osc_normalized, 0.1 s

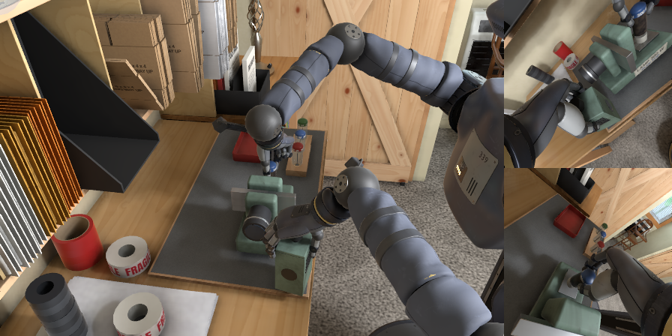R 547 -104 145, -1 0 -100, -21 -98 0, 24, tips 17 27 124, 24 66 126, 6 65 125, -9 40 59, -21 39 53. L 491 137 126, 0 0 -100, -95 31 0, 53, tips 15 -14 124, 22 -82 125, 4 -82 125, -12 -82 122, -27 -82 109. Base. Camera 520 702 751, 7 -80 -60, -100 -6 -4

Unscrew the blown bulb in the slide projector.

[0.000, 0.000, 0.000, -0.004, 0.002, 0.316, 0.83, 0.000, 0.000, 0.000, 0.000, 0.000, 0.000, 0.000, 0.000, 0.000, 0.000, 0.000, 0.000, 0.000, 0.000, 0.000, 0.000, 0.000, 0.000, 0.000, 0.000, 0.000, 0.20, 0.000, 0.000, 0.000, 0.000, 0.000, 0.000, 0.000, 0.000, 0.000, 0.000, 0.000, 0.000, 0.000, 0.000, 0.000, 0.000, 0.000, 0.000]
